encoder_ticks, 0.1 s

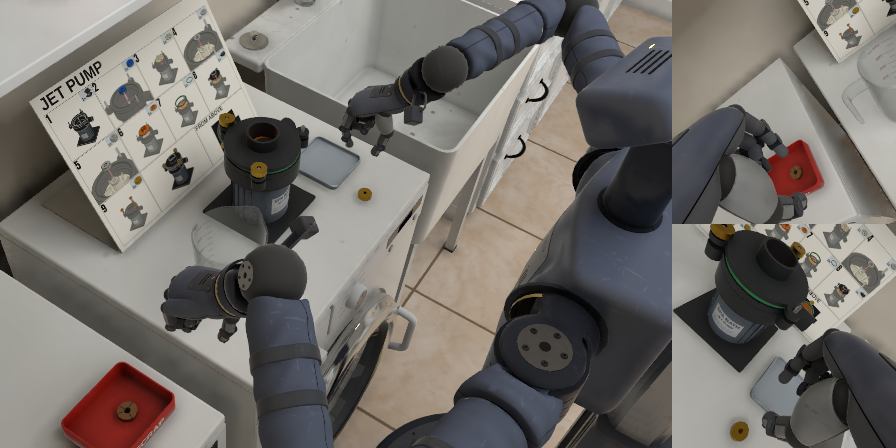R joints 99 57 -96 129 61 -72 68, 480 -171 150, 0 1 -100, 99 17 1, 19, tips 15 23 125, 15 71 125, 6 43 74, -10 41 66, -22 39 59. L joints 87 80 -68 127 74 -80 47, 462 321 217, 0 0 -100, -100 0 0, 25, tips 14 -19 125, 15 -74 125, 7 -43 74, -10 -40 66, -22 -39 60. Torso joints 672. Base. Camera 119 760 1059, 26 -61 -75, -87 -49 11
3180,2701,956,3519,2744,1232,2821,19,15,23,125,15,71,125,6,43,74,-10,41,66,-22,39,59,3040,2960,1270,3495,2891,1141,2586,25,14,-19,125,15,-74,125,7,-43,74,-10,-40,66,-22,-39,60,672,0,0,2048

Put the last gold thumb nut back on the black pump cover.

3119,2720,927,3543,2645,1223,2902,18,15,23,125,15,70,125,6,43,74,-10,41,66,-21,40,58,3040,2960,1270,3496,2891,1141,2586,26,15,-19,125,15,-74,125,7,-43,74,-10,-41,66,-21,-39,60,672,0,0,2048
